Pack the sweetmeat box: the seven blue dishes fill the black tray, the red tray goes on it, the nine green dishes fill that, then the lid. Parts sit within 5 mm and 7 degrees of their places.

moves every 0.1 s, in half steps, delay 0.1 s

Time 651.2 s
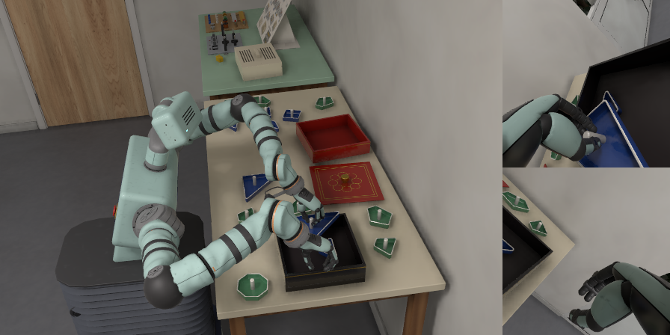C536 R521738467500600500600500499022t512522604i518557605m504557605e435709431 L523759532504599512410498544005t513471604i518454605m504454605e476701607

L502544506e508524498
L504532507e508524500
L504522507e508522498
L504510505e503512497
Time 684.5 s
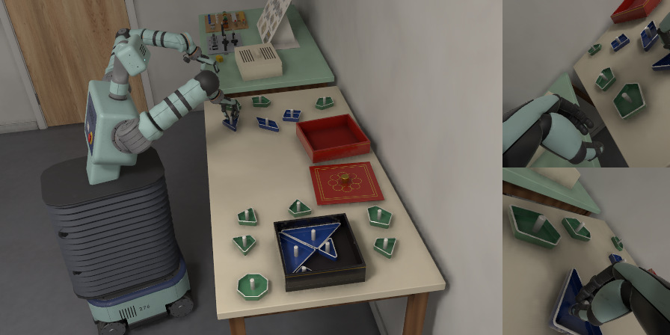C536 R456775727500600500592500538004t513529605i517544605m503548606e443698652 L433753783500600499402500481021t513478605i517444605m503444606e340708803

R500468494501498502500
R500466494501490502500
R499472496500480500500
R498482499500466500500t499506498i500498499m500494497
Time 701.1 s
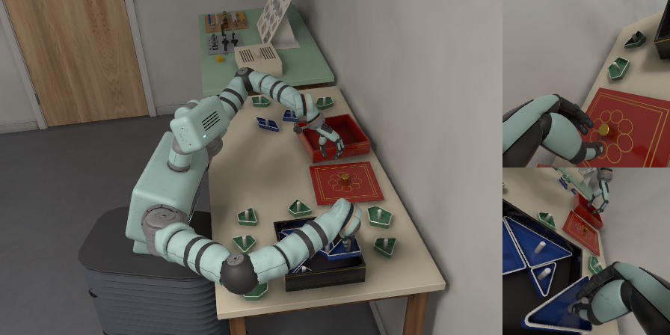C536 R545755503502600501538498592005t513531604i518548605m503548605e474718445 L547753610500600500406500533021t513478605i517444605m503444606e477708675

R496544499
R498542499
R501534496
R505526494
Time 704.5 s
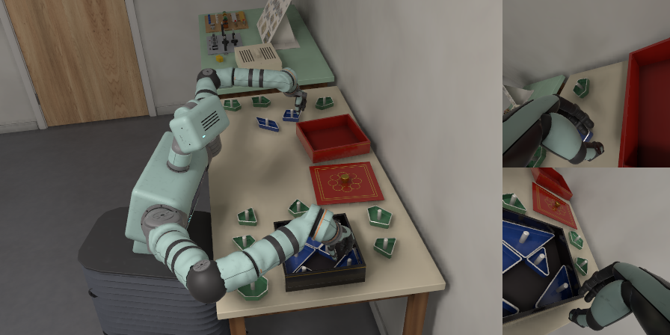C536 R536748487502600500579499562021t513523605i518556605m503557606e457711435 L528760706500600499457499410022t513478605i517444605m503444606e441711686

R462460447501556502500 L478524604502454501500
R462466449501554502500 L482524589504460499500
R465470452501550502500 L486518567504470499500
R471474458501544502500 L490514545502480499500
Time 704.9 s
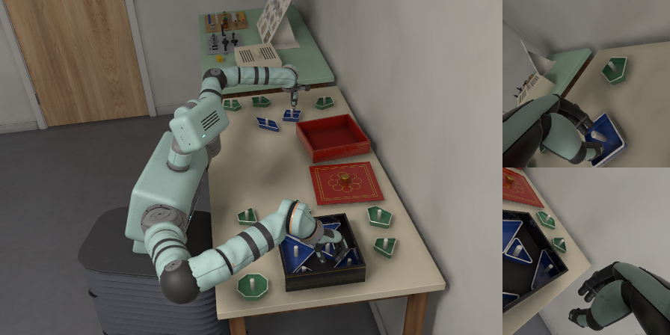C536 R528740475501600500597499524021t513523605i518556605m503557606e444706431 L524766728500600499488499401022t513478605i517444605m503444606e447711686

R478482467501532502500 L495506524502488499500
R483488478501522502500
R490492488501512502500
hold
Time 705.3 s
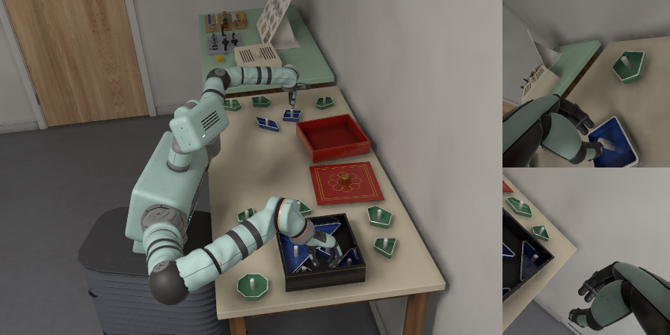C536 R524737469500600501600500502021t513523605i518556605m503557606e438705429 L523767732500600500496500400022t513478605i517444605m503444606e450712685

R498498499
hold
L498498499
L498506499
L498518499
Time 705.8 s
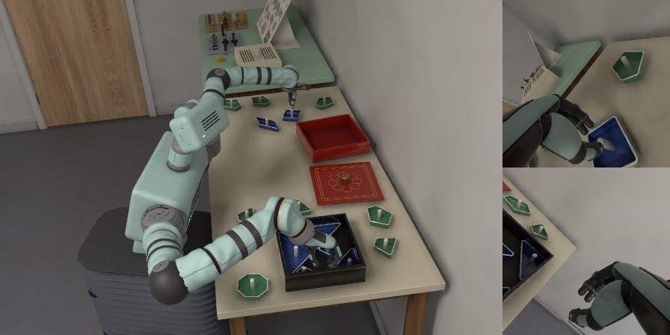C536 R524737469500600501600500501021t513523605i518556605m503557606e438705429 L523768732500600500496500400022t513478605i517444605m503444606e450712685

L498526499
L498528499t500496500i500502500m500504500
L498520499t500494500i500504500m500506500
L498510499
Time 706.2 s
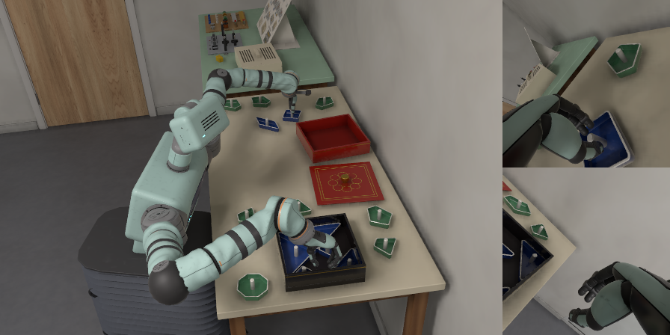C536 R524737469500600501600500501021t513523605i518556605m503557606e438705429 L523774732500600500496500400018t513476605i517444605m503446606e452712685

Lt500495500i500504500m500506500
Lt500495500i500504500m500506500
Lt500495500i500504500m500506499
Lt500500499i500505500m500500499
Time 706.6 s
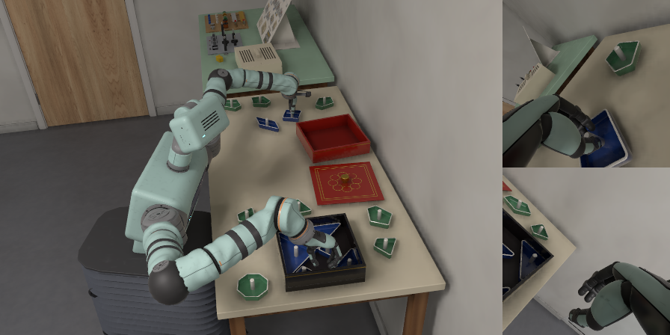C536 R524737469500600501600500501021t513523605i518556605m503557606e438705429 L523775732500600500496500400008t513471605i517449605m503451606e452712685

Li500505500
Lt500500499i500505500
Li500505500
Lt500497499i500501499m500502499
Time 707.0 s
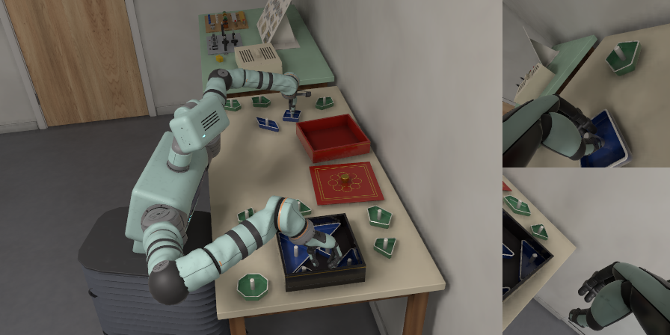C536 R524737469500600501600500501021t513523605i518556605m503557606e438705429 L523775732500600500496500400007t513472604i517454606m503451605e452712685

Lt500495499i500502499
Li500500499
L498492499i500501499m501502499
L498476499t500496499m501503499
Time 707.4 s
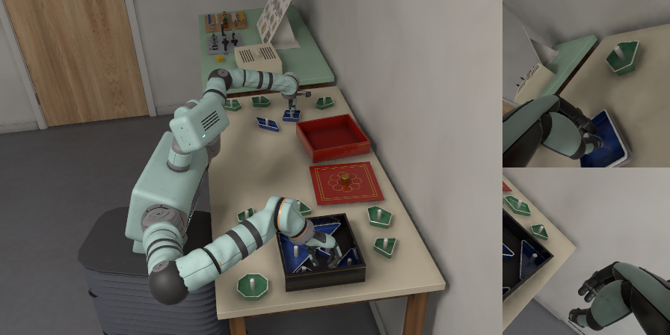C536 R524737469500600501600500501021t513523605i518556605m503557606e438705429 L523775732500600500496500400005t513470604i518455605m503451605e452712685

L496460493501502502500i500502499
L497446476501508502500m500503499
L499440452500512500500t500496499
L499438425499518498500t500495499e468500503
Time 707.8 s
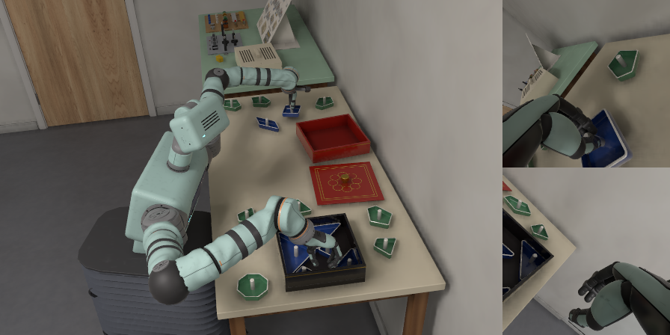C536 R524737469500600501600500501021t513523605i518556605m503557606e438705429 L522767729499600500492500400004t513470604i518455605m504451605e449711685

L501440402500524500500m500504499e470504503
L504450391500526500500t500494498i500502499e480502502
L507462388498528501500
L514476383498532501500
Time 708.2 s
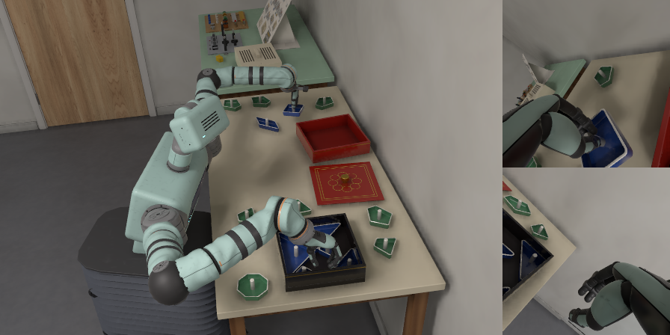C536 R524737469500600501600500501021t513523605i518556605m503557606e438705429 L524756708500600501474501403003t513469604i518456604m503451606e442711686

L524488381499534502500m500505498
L536492381499534502500
L545492383498532501500
L550494385496530499500
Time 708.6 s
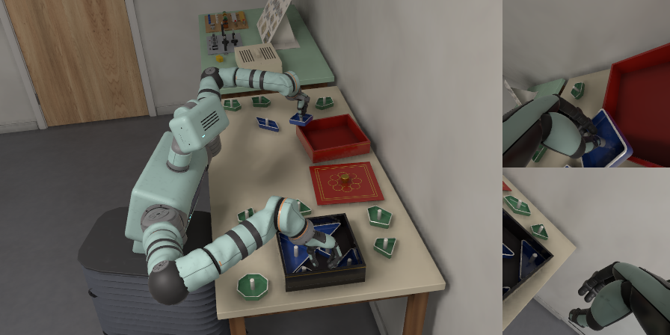C536 R524737469500600501600500501021t513523605i518556605m503557606e438705430 L530753682500600502451501413003t513469604i518456604m503451606e446710685

L551494387498530501500
L548494384498530501500
L543494381498528501500
L534494382499526498500
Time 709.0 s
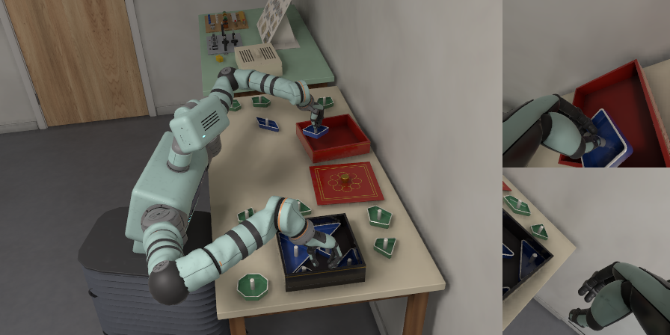C536 R524737469500600501600500501021t513523605i518556605m503557606e438705429 L542753657499600501433500426003t513469604i518456604m503451606e461710682

L528494381499526498500e576492461
L519494380498526501500
L512492378498524501500
L504494376498524499500i500501500m501505497
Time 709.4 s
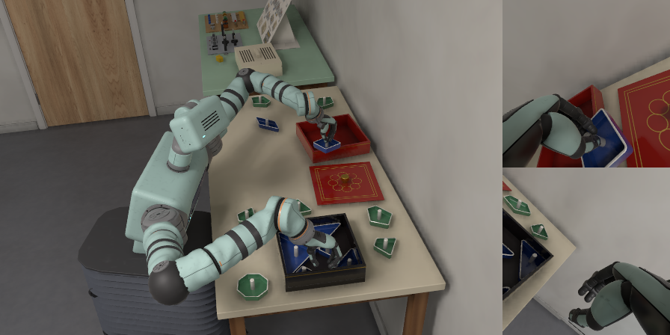C536 R524737469500600501600500501021t513523605i518556605m503557606e438705429 L548752631499600501420500441003t514469604i518456604m503451606e478709675

L496496378498524499500
L488496379498524501500
L479494379500526500500
L472496381500526500500
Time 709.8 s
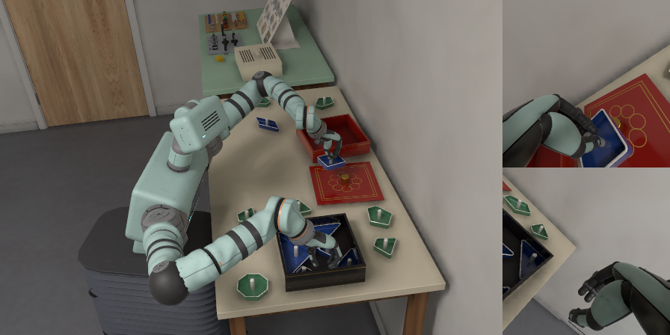C536 R524737469500600501600500501021t513523605i518556605m503557606e438705429 L548752607499600501411500454003t514469604i518456604m503451605e492707663

L466496383498526501500
L460496385498528501500
L452496387498530499500
L447496390498532499500
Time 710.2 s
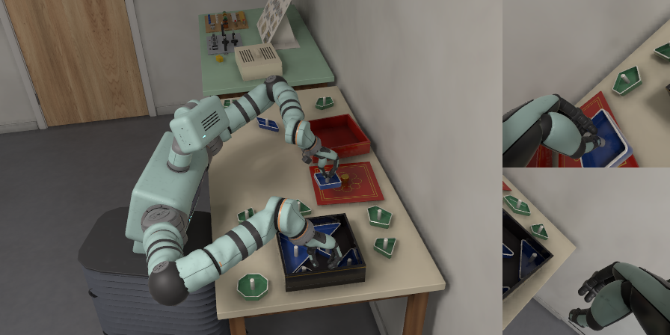C536 R524737468500600501600500501021t513523605i518556605m503557606e438705429 L540752577499600501403500476003t514469604i518456604m503451605e503705647

L445498391498532501500
L449500390498534501500
L457500388498536501500
L468500384498536501500
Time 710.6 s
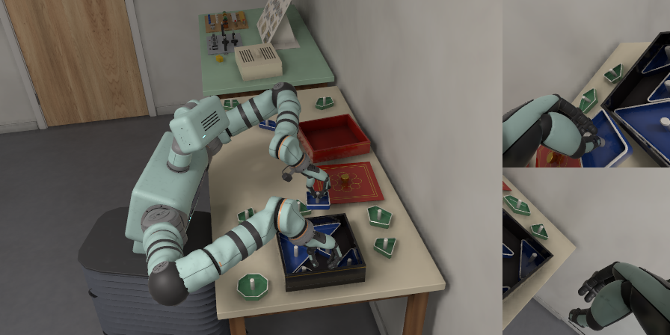C536 R524737468500600501600500501021t513523605i518556605m503557606e438705429 L530752552500600501400500501003t514469604i518456604m503451605e509703629

L480500383498534501500
L488502381496534501500
L495502383496532501500
L500502394498528499500
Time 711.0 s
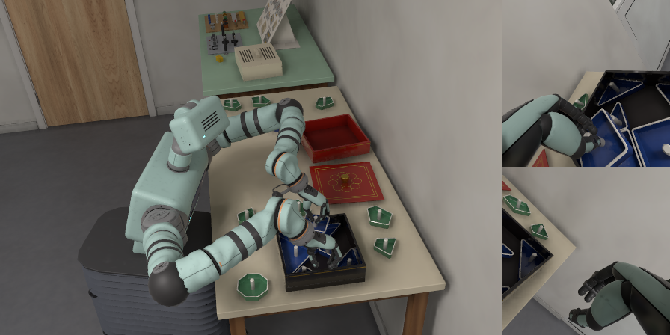C536 R524737468500600501600500501021t513523605i518556605m503557606e438705429 L526753528499600502403499524003t514469604i518456604m503451605e512707608

L500504408498524499500e496544428
L500504429496520499500
L501504454496514499500
L502502479
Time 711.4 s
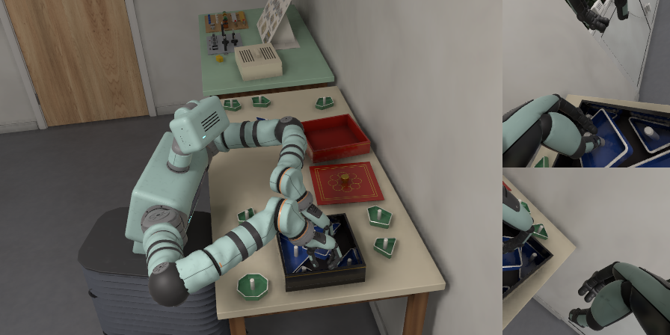C536 R524737468500600501600500501021t513523605i518556605m503557606e438705429 L526755505499600501410498543003t514469604i518456604m503451605e511714591

L501498498498502499500
hold
hold
L499496502499500498500
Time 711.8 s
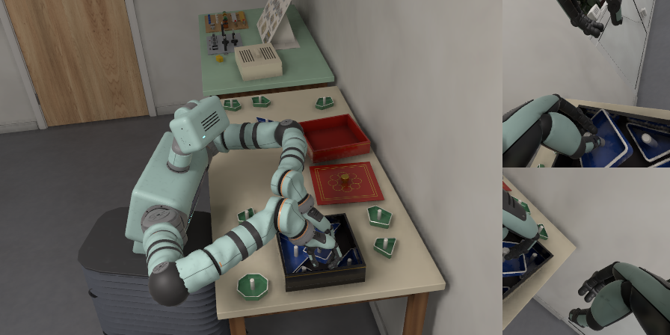C536 R524737468500600501600500501021t513523605i518556605m503557606e438705430 L526755504499600500410499545003t514469604i518456604m503451605e511716589

hold
L499496502499502498500
L499498502499504498500
L499498504499510496500
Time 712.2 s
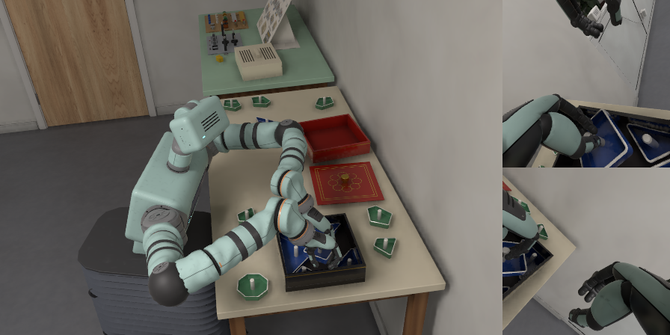C536 R524737468500600501600500501021t513523605i518556605m503557606e438705429 L526755504500600500411500545003t514469604i518456604m503451605e511716589

L499498504500514494500
L499500504500514494500
L499500504499512496500
L499510504499510498500
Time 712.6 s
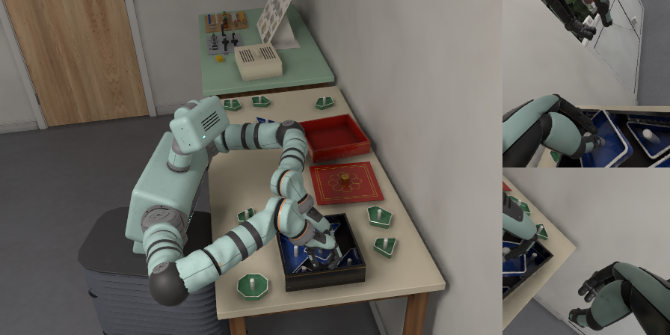C536 R524737468500600501600500501021t513523605i518556605m503557606e438705429 L527756504504600500416504554003t514469604i518456604m503451605e512718591

L499526504
L499542502t498495499
L498550501
L499546502
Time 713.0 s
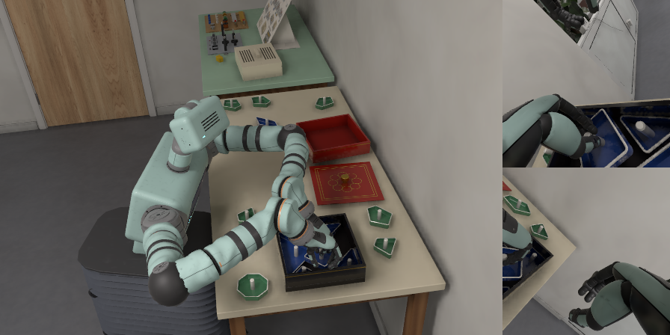C536 R524737468500600501600500501021t513523605i518556605m503557606e438705429 L527763504505600500418504557003t513470604i518456604m503451605e513722592

L497532505
L497518505
hold
hold
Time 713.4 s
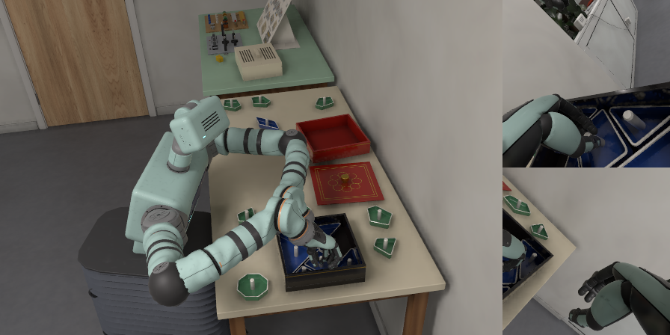C536 R524737468500600501600500501021t513523605i518556605m503557606e438705429 L527770504505600500418504557003t513470604i518456604m503451605e513728593

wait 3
Lt500497499m500503499
Lt499500500i500501500m500501500
Lt500501500i500499500m500499500
Lt500502500i500498500m500498500
Lt500502500i500497500m500497500
Lt500503500i500496500m500497500
Lt500505500i500492501m500496500
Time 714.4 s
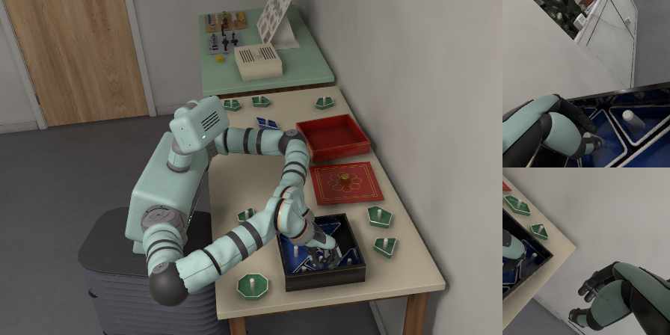C536 R524737468500600501600500501021t513523605i518556605m503557606e438705429 L527770504505600500418504557008t513472605i518454604m503448606e513728593

Li500492501
hold
hold
hold
hold
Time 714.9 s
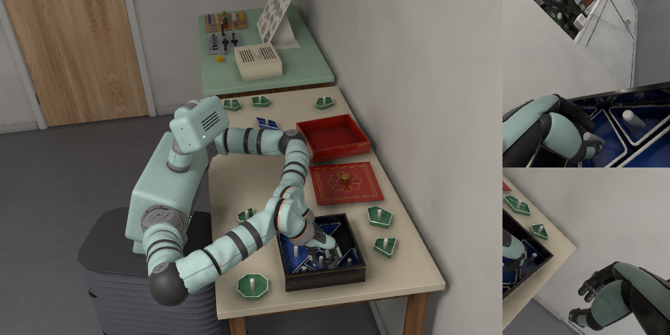C536 R524737468500600501600500501021t513523605i518556605m503557606e438705429 L527770504505600500418504557018t513476604i518446605m503445606e513728593

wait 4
R498496507499498498500 L499494502
R498496515499492498500 L499490502
R497496526498486501500 L499482502
R497496538498478501500 L499468502
R498498551500470500500 L500456508t500502500i500498500m500498500
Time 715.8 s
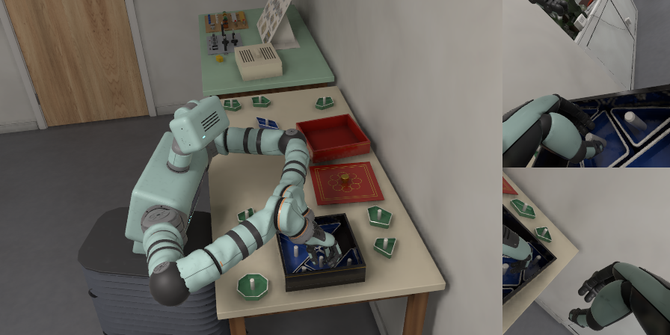C536 R524737470500600500600500506021t513523605i518556605m503557606e439705430 L527769504505600500418504557018t513476604i518446605m503445606e513727593

R499500561500464500500 L501450518
R497502568500462500500e533494513 L505456540500498500500
R498502571500460500500 L511468568500496500500
R498502571500458500500 L516476589500494500500
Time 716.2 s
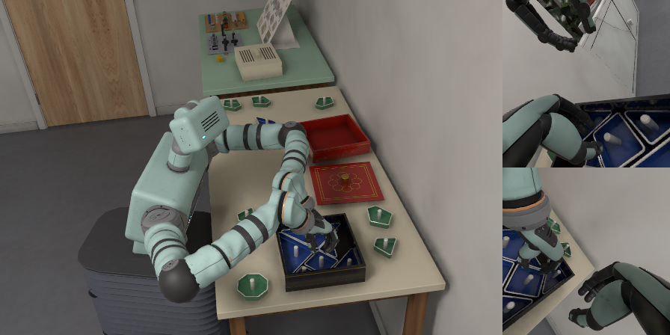C536 R524738483500600500595500533021t513523605i518556605m503557606e444704432 L528759509505600500417504556022t513478604i518444605m503443606e514721597

R498506571502458499500 L519480601501492502500
R498506571502458499500 L519484603501492502500
R497506570500458500500 L520486605501492502500
R497508570500460500500 L520486605501492504500
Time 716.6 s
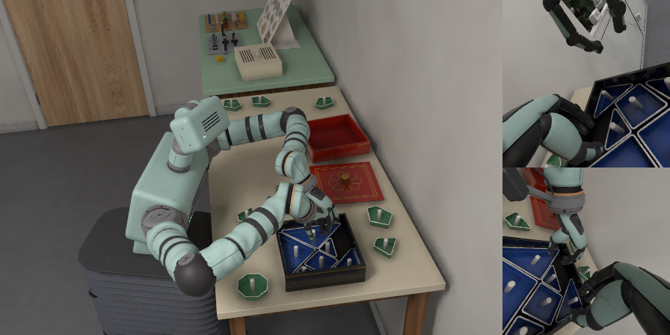C536 R524740499500600500579500561021t513523605i518556605m503557606e453705435 L532756529505600499415504552022t513478604i518444605m503443606e515719617

R497508570500460500500 L520488605501492504500
R497508570502458499500 L520488605502492501500
R495510570502458501500 L521490606502492501500
R497510570500460500500e555512538 L520490605501492502500
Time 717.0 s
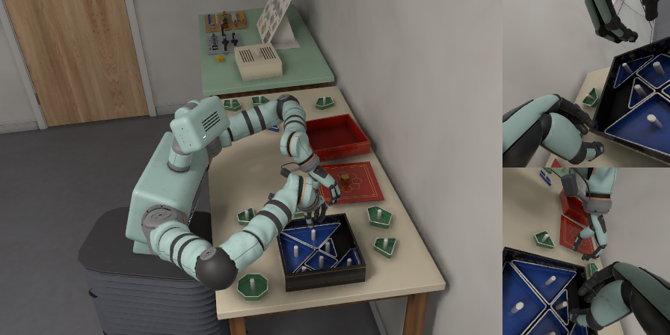C536 R523742514500600499556500583021t513523605i518556605m503557606e464707440 L536753552503600500412503547022t513478604i518444605m503443606e511718638

R497510570500460500500e557512546 L520492605501492502500
R495510570500458500500 L520492605501492502500
R497512568502458499500 L520494605501492504500
R497514568502460499500 L519496603501492504500
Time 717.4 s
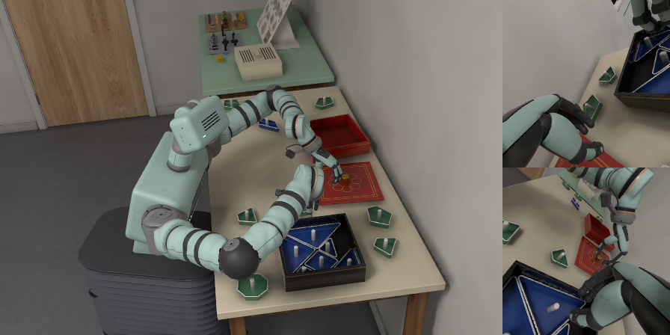C536 R523745530500600499527501596021t513523605i518556605m503557606e475710450 L541752575503600499409503541022t513478604i518444605m503443606e500718657

R497514568500460500500 L519496603502492501500
R497514568499460498500 L518496597502494499500
R497514568501460498500 L516498589500494500500
R496514566502460499500 L513500573501494502500
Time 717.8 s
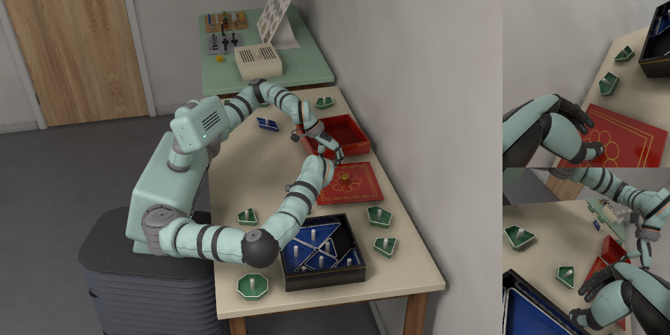C536 R523749545500600499495501600021t513523605i518556605m503557606e486715463 L545752598501600500407501537022t513478604i518444605m503443606e486717671

R497514561500462500500 L509502554501496502500
R499514552500466500500e526514569 L505502532
R496512545500472500500 L501498512500498500500
R495510535501478498500
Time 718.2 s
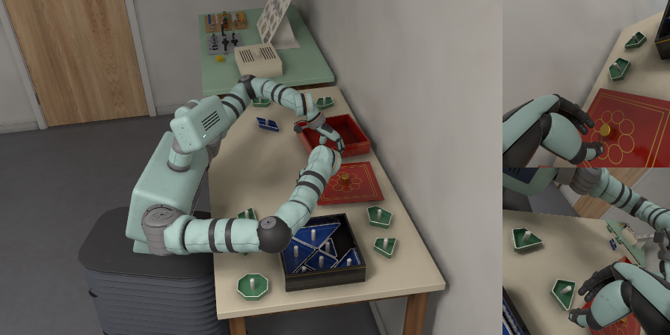C536 R523753559499600499466500594021t513523605i518556605m503557606e494719479 L548753611500600499406500534022t513478604i518444605m503443606e478716677

R497508526501484498500
R498504515500490500500
R497500505
hold
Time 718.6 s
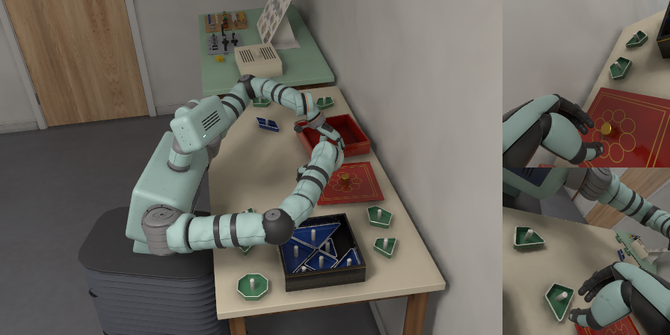C536 R523755565499600499454500589021t513523605i518556605m503557606e496721487 L548753611500600499406500533022t513478604i518444605m503443606e478716677

hold
hold
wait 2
R499496496
hold
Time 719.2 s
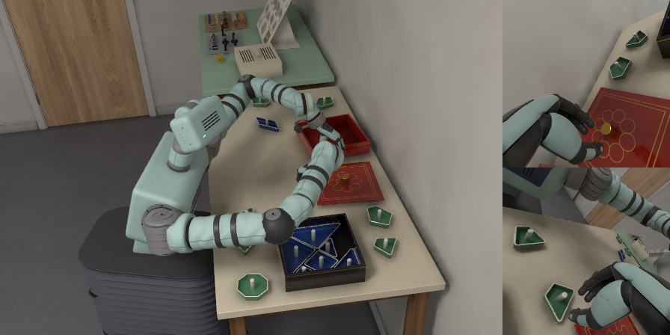C536 R523755566500600499454500589021t513523605i518556605m503557606e496721487 L548753611500600499406500533022t513478604i518444605m503443606e478716677

hold
hold
B500503503
B498514512
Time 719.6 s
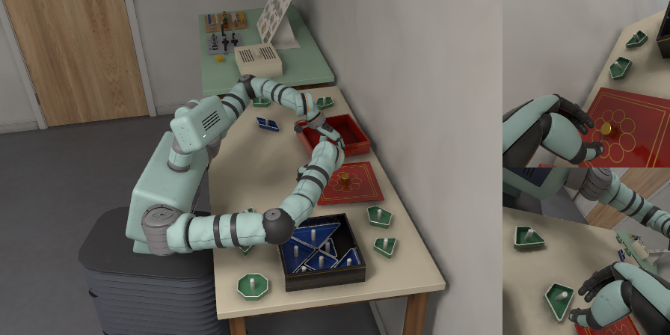C536 R523755565500600500454500589021t513523605i518556605m503557606e496721487 L548753611500600499406500533022t513478604i518444605m503443606e478716677

B495528523
B493541534
B492550543
B491555547
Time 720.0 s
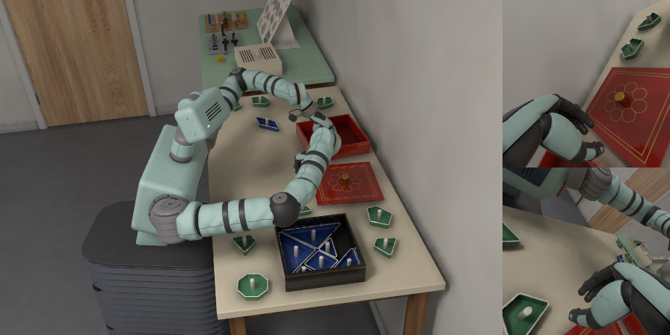C536 R522755589500600500447500585021t513523605i518556605m503557606e500721505 L543752637500600500403500525022t513478604i518444605m503443606e470716693

B490556547
L496494495502500499500 B490552544
B492544538
B495533529
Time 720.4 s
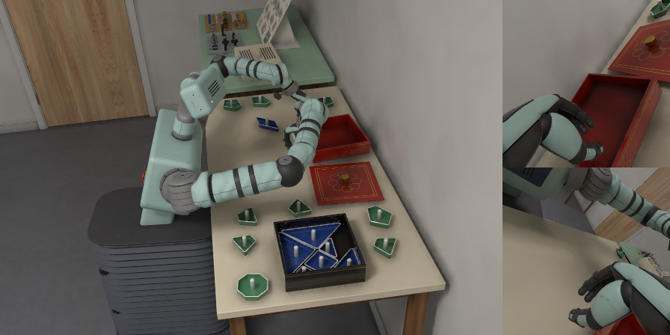C536 R515755631500600499436501576021t513523605i518556605m503557606e506721544 L530753682500600500401500512022t513478604i518444605m503443606e450716726

R499498490502500499500 B497520517
B499510508
B502513511
B503525521
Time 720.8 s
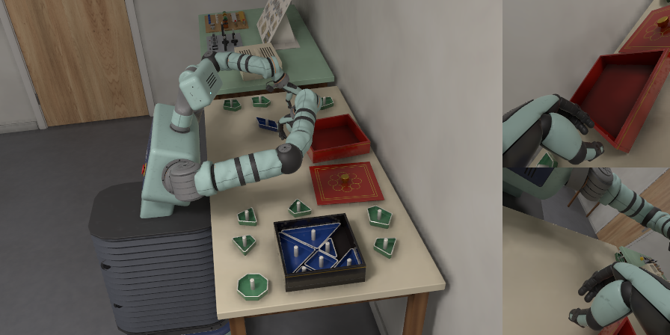C536 R512755644500600500432500573021t513523605i518556605m503557606e507721560 L524752695500600500400500507022t513478604i518444605m503443606e441716739

B504539533
B505549542
B505555546
B504556547
